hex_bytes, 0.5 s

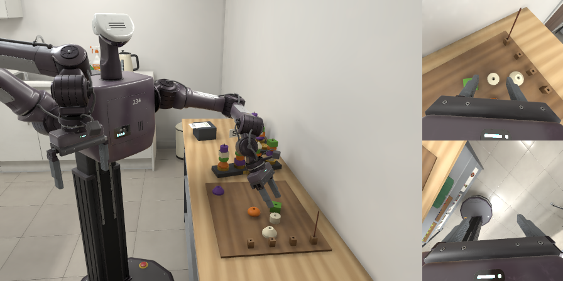R -301 384 684, 0 100 0, -62 0 -78, 110. L 240 609 943, 49 82 -29, -51 0 -86, 62. Base. Camera 702, 1 38 92, 100 -3 0

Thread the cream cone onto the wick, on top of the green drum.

80080E804800800800000860BA19697158089466EE800800800
